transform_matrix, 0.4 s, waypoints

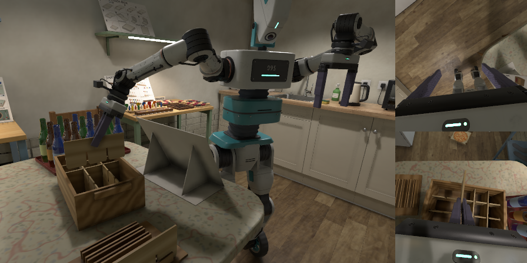R 126 -741 959, 13 -48 -87, -96 -26 1, 4. L 439 37 1129, 0 0 -100, 0 -100 0, 128. Base. Camera 994 -726 1250, -87 39 -28, 40 92 4
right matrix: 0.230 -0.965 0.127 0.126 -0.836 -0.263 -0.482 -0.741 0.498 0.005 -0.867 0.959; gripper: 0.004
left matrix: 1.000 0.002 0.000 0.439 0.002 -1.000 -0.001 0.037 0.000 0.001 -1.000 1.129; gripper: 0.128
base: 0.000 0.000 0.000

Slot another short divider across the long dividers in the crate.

right matrix: 0.225 -0.965 0.136 0.125 -0.833 -0.263 -0.486 -0.741 0.505 -0.004 -0.863 0.877; gripper: 0.000
left matrix: 1.000 0.002 0.001 0.439 0.002 -1.000 -0.001 0.037 0.001 0.001 -1.000 1.129
